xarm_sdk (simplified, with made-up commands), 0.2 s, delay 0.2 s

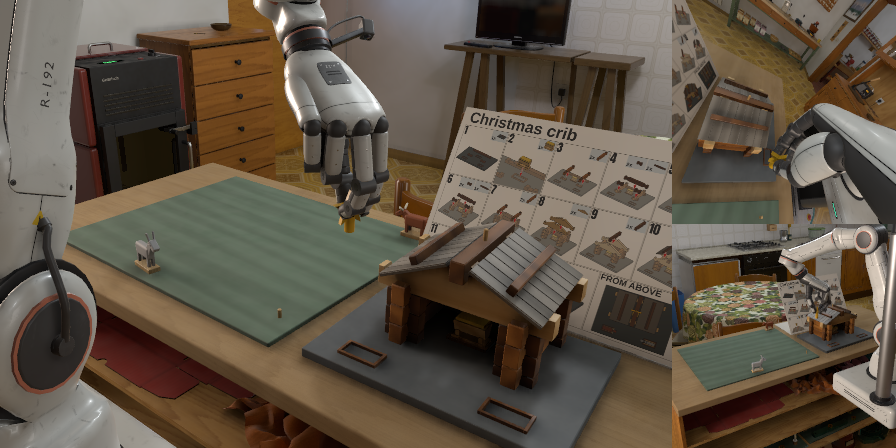R 525 13 203, 0 0 -100, -39 -92 0, 4, tips 21 55 176, 33 81 177, 8 80 177, -14 61 80, -31 59 72. Base. Camera -101 -455 502, 72 57 -39, 62 -78 1
arm.set_servo_cartesian([524.8, 13.4, 202.8, 179.8, 0.1, -23.0])
arm.set_gripper_position(24)
arm.move_thumb(21.0, 55.1, 176.4)
arm.move_index(33.3, 80.6, 177.3)
arm.move_middle(8.4, 79.9, 177.4)
arm.move_ring(-14.2, 61.1, 79.7)
arm.move_little(-31.0, 59.1, 71.9)
base.move(0.0, 0.0, 0.0)

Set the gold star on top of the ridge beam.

arm.set_servo_cartesian([536.0, -10.8, 217.7, 179.6, -0.4, -6.1])
arm.set_gripper_position(0)
arm.move_thumb(22.0, 64.1, 173.3)
arm.move_index(32.5, 76.4, 175.9)
arm.move_middle(8.6, 76.1, 175.7)
arm.move_ring(-14.6, 60.7, 79.8)
arm.move_little(-30.2, 58.6, 72.4)
